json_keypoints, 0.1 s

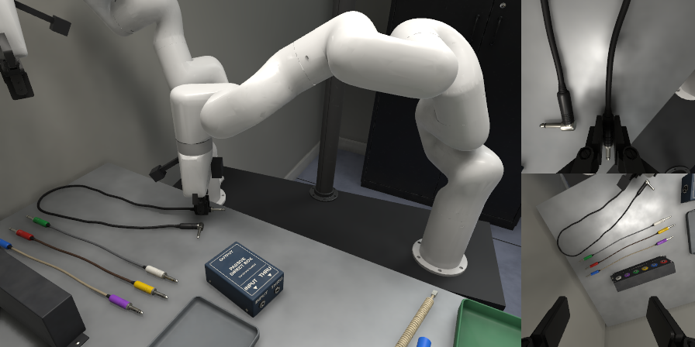R 420 -449 355, 0 0 -100, 52 85 0, 89. L 243 -223 35, 0 0 -100, -94 -34 0, 13. Camera 828 165 557, -78 -32 -54, -37 93 0
{"right": {"points": [420.0, -449.6, 474.8, 391.5, -495.9, 354.8, 448.4, -402.9, 354.9]}, "left": {"points": [242.6, -223.6, 155.0, 227.3, -228.9, 35.0, 257.9, -217.9, 35.1]}}

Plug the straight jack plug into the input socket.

{"right": {"points": [420.0, -449.7, 474.8, 391.5, -496.0, 354.8, 448.4, -403.0, 354.9]}, "left": {"points": [244.8, -223.7, 184.9, 235.6, -227.4, 64.9, 254.4, -220.6, 64.9]}}
